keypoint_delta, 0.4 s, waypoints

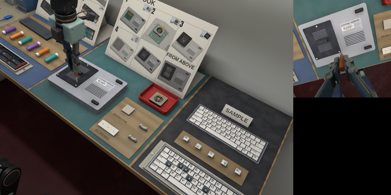R -200 602 694, 1 100 -2, 80 -2 -60, 11. Base. Camera 739, 7 73 68, 100 -9 0

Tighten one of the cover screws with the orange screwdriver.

R494508505503500499494500504 B500500500
